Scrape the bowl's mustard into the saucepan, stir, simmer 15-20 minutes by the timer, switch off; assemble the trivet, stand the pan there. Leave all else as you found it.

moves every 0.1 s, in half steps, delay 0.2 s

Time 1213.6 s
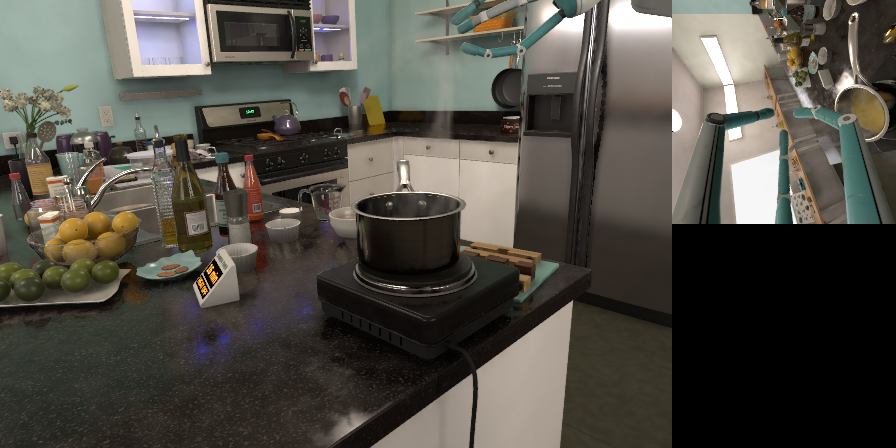C516 R549479451403522514508575434034t500476700i520512700m480512700e691494398

R551436604455548559500
R567456617444554555500
R572484626430556552500
R548516627415556550500
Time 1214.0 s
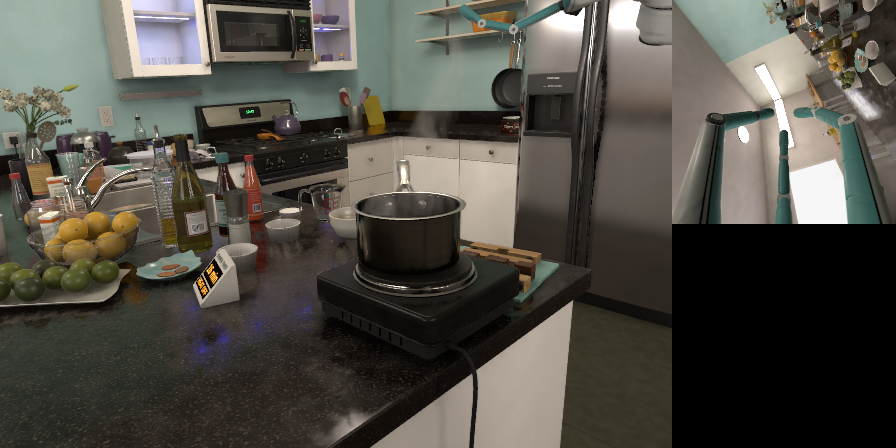C516 R556466468406495535468554422034t500476700i520512700m480512700e695496395

R497546620402550547500
R442576602392546543500
R406602579390544538500
R395628553393548530500
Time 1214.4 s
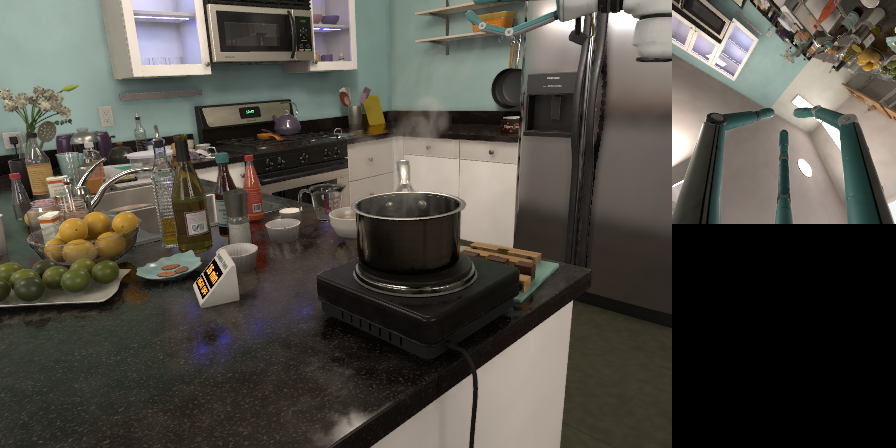C516 R561472491422497562438499422034t500476700i520512700m480511700e691496398

R398642524396550523500
R406650497402552513500
R422652473410554503500
R446646457421556492500
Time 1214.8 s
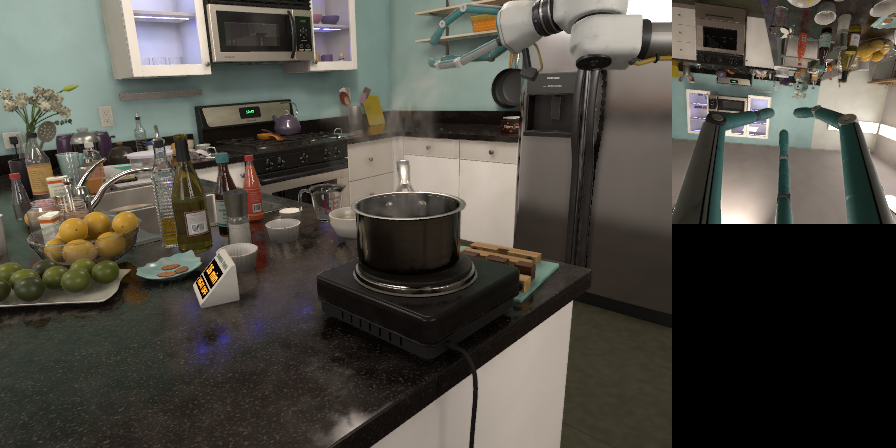C516 R546496499439528574425451456034t500476700i520512700m480511700e672497411

R490624461436552477500
R537590483452538464500
R574558504464520455500
R592542511466504456500
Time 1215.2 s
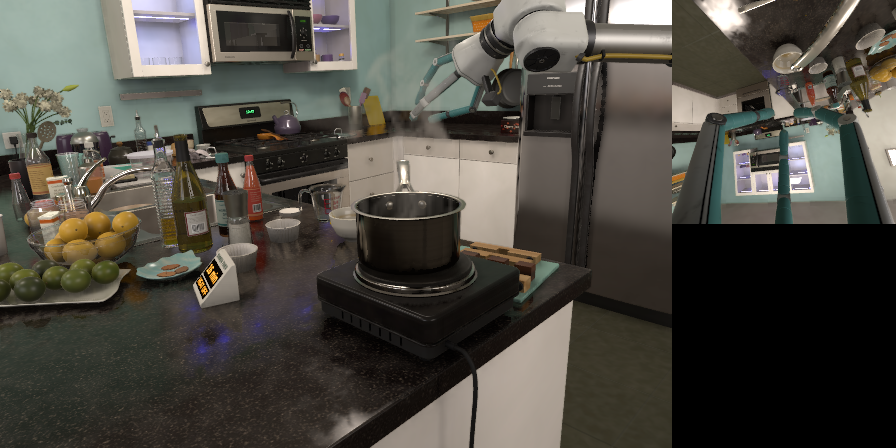C516 R543520494463560571414449499034t500476700i520512700m480511700e655496419

R591534508467494459500
R584532499467488465500e508498497
R574530488467484470500e502512501
R565528483469482475500e502522501
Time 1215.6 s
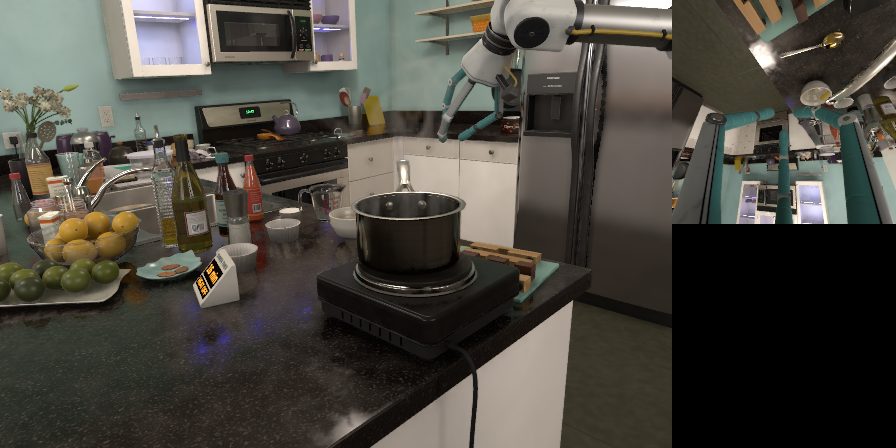C516 R558529495480579558405471506034t500476700i520512700m480511700e655493419

R556524479472482478500e505524498
R548520478474482483500e505522498
R539516477477484487500e503518499
R532512480480486490500e500514500
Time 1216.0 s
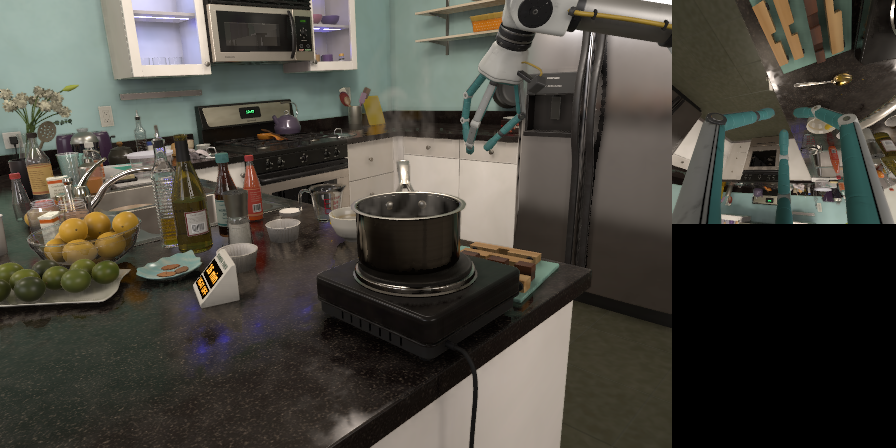C516 R569534492485590542401484500034t500476700i520512700m480511700e656496418

R522508483486490492500e497512501
R513502488491492496500
hold
hold
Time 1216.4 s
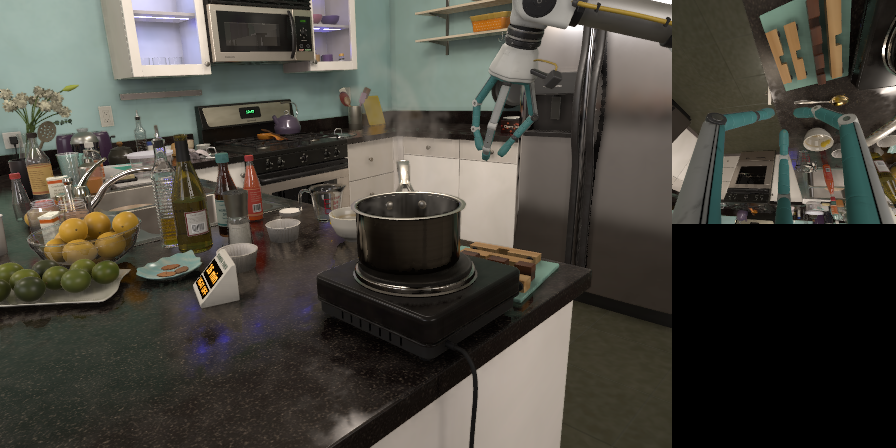C516 R573537489487594533401488494034t500476700i520512700m480511700e656498418

hold
R500498496
hold
hold
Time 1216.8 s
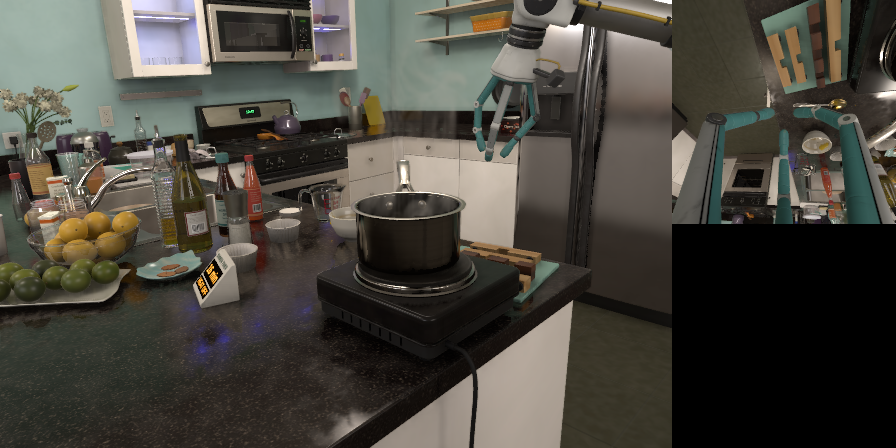C516 R573537488487594532401488494034t500476700i520512700m480511700e656498418

Rt500497500i502501500m497502500
Rt500476503i521512503m479512503
Rt500442499i551530499m449530499
Rt500423490i569540489m431540489
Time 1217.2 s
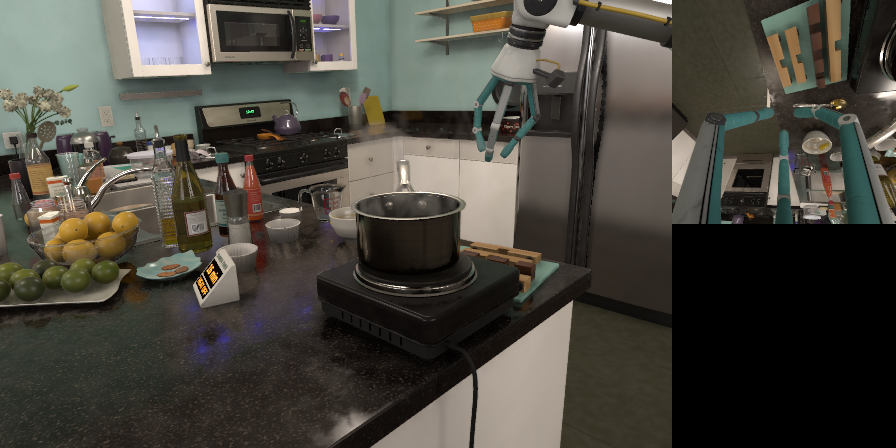C516 R573537488487594532401488494049t500468701i526515701m473515701e656498418

Rt500432482i563536479m437537479
Rt500459483
Rt500482491
Ri505503497
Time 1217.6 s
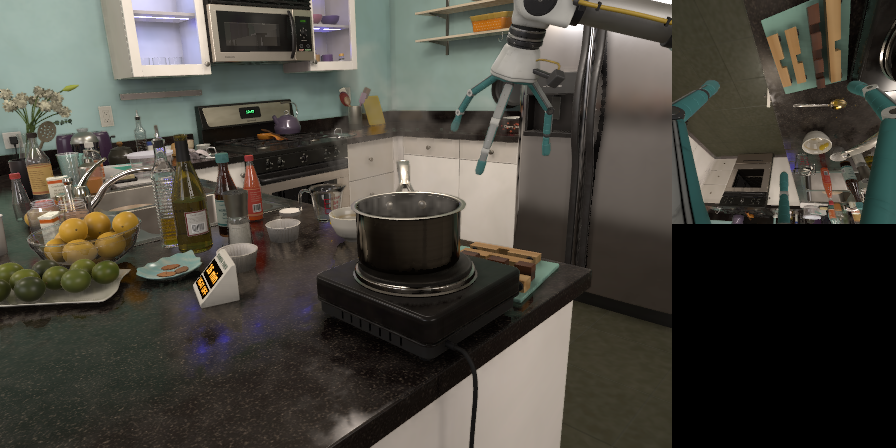C516 R573537488487594532401488494175t500381686i603559685m397560685e656498418

hold
R500500496
R500506494499494497500
R501520492495488496500
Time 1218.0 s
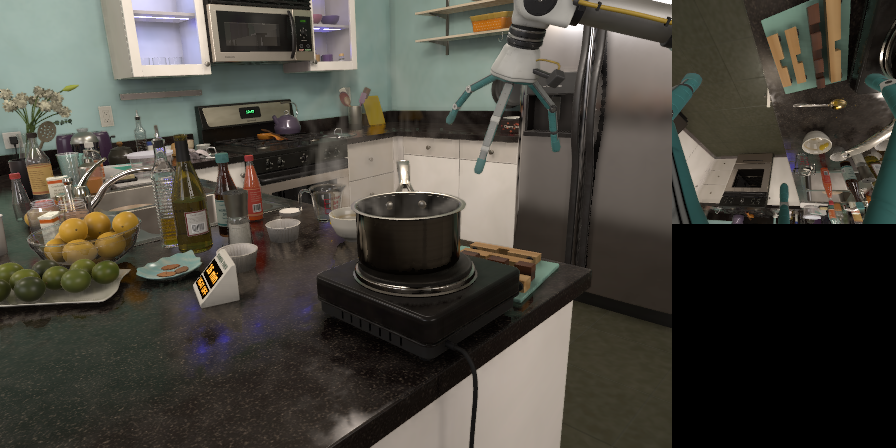C516 R573537488487594532401488494175t500375683i608562682m393562682e656498418

R500536489492478493500
R499552487489470489500
R500566485488460487500
R499574482486456486500
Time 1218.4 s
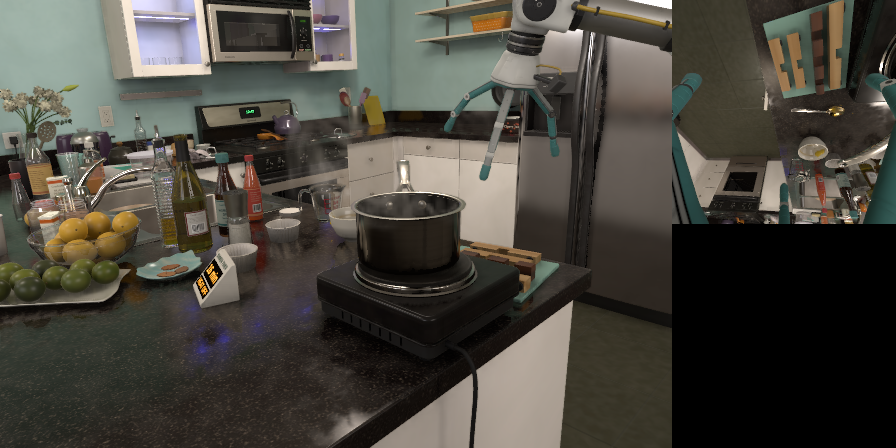C516 R574542487487595527402491484175t500375683i608562682m393562682e656500418

R499576482486456486500
R499574482488456487500
R499574482488458487500
R499572480488456487500
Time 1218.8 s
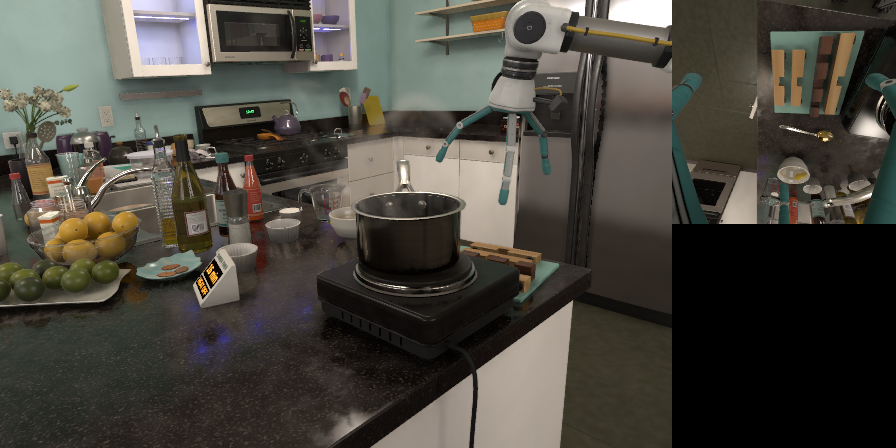C516 R574555484489598516408497461175t500375683i608562682m393562682e654503419

R499576480486456486500
R499576480486456486500
R499572482486458486500e467516506
R498564484488462487500
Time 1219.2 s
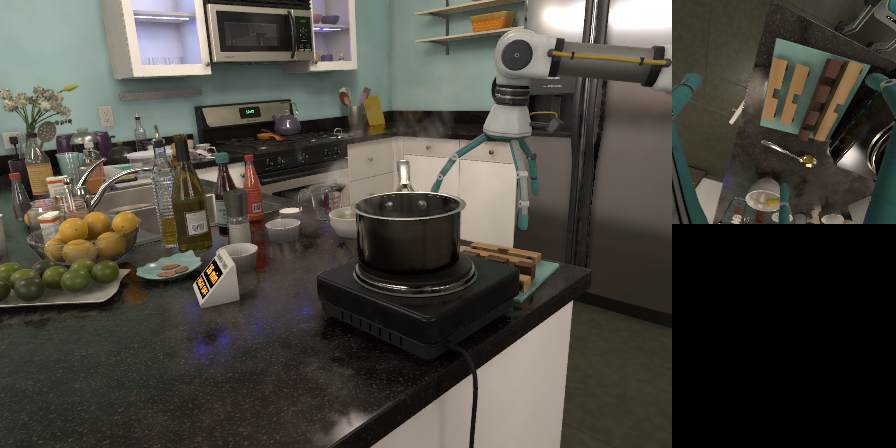C516 R574567481494600507420500440175t500375683i608562682m393562682e651506419

R497548486491470490500
R498532488494480493500
hold
hold
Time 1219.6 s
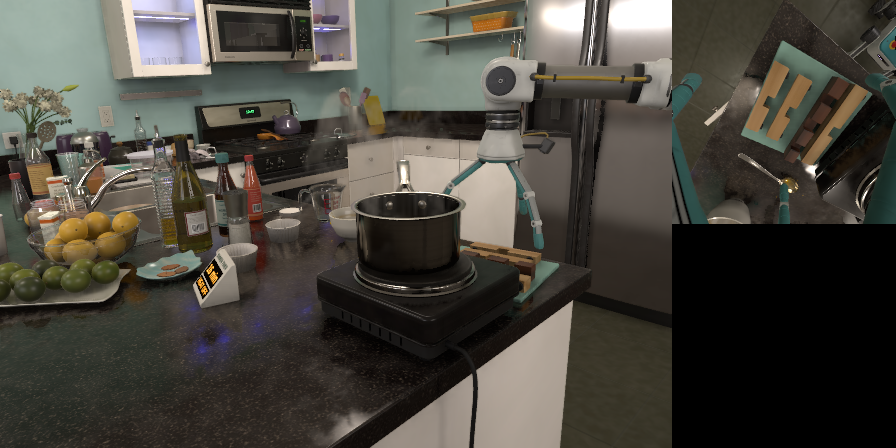C516 R574577478500600500433500426175t500375683i608562682m393562682e646508420

hold
hold
R499506497
R498516499
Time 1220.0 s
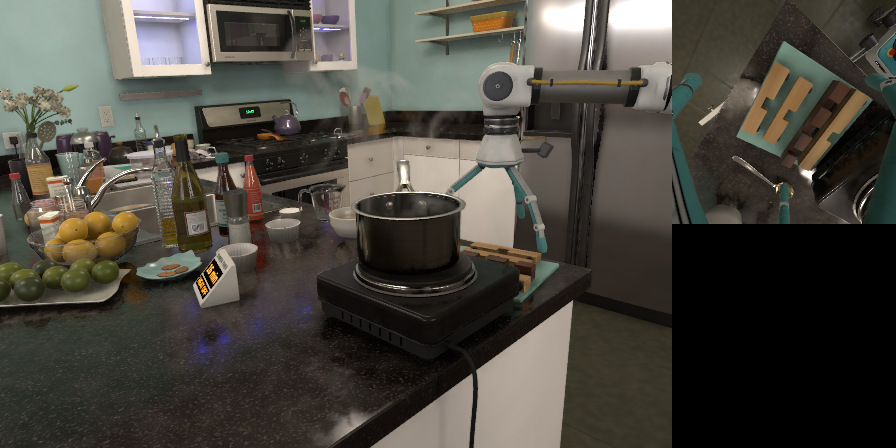C516 R574578478500600500434500425175t500375683i608562682m393562682e646509420

R498532499
R498544499
R501546498
R501542498
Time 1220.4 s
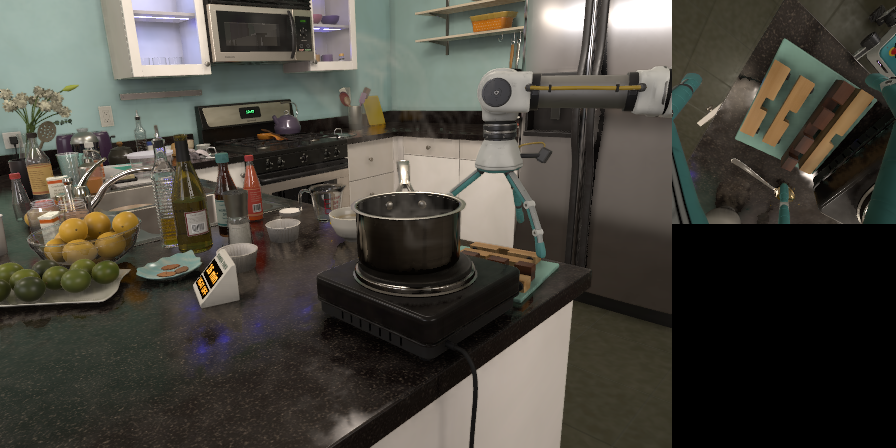C516 R574582478500600500434500425175t500375683i608562682m393562682e645510420

R501530498
R499520497
R499508497
hold
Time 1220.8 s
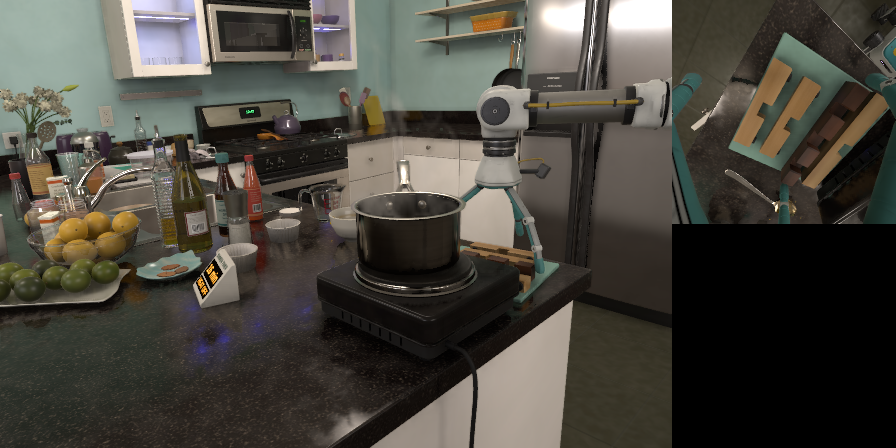C516 R574588479500600500434500425175t500375683i608562682m393562682e645513420

hold
Rt500504501i497498501m503498501
Rt500510504i492495505m508495505
Rt500513507i489494508m510494508
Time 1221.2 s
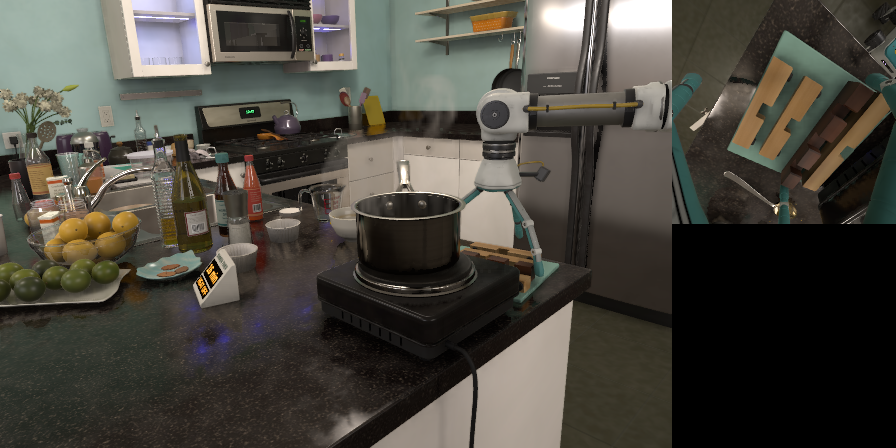C516 R574589479500600500434500425175t500376683i607562683m394561683e645513420

Rt500503502i495497503m504497503
Rt500503501i491496503m508496503
Rt500506502i486493506m514493506
Ri486493506m514493506
